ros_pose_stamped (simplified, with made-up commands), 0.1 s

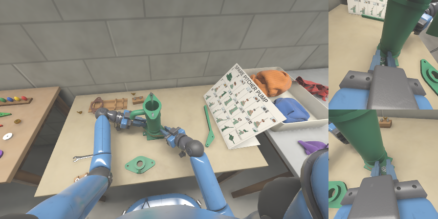R 479 -53 73, 74 49 -47, 55 -83 0, 19. L 541 59 73, -11 -93 -34, -99 12 0, 19. Base. Camera 107 -9 716, 63 -7 -78, -11 -99 0
right_pose: {position: {x: 0.4785, y: -0.0529, z: 0.0733}, orientation: {x: -0.822, y: -0.246, z: -0.492, w: 0.148}}
right_gripper: {position: 0.0192}
left_pose: {position: {x: 0.5407, y: 0.0586, z: 0.0731}, orientation: {x: 0.543, y: -0.613, z: 0.381, w: 0.430}}
left_gripper: {position: 0.0194}
base: {forward: 0.0000, left: 0.0000, turn_left: 0.000}

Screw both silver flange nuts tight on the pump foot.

right_pose: {position: {x: 0.4785, y: -0.0525, z: 0.0731}, orientation: {x: -0.791, y: -0.337, z: -0.468, w: 0.204}}
left_pose: {position: {x: 0.5403, y: 0.0584, z: 0.0728}, orientation: {x: 0.609, y: -0.547, z: 0.427, w: 0.385}}
left_gripper: {position: 0.0274}
base: {forward: 0.0000, left: -0.0002, turn_left: 0.000}
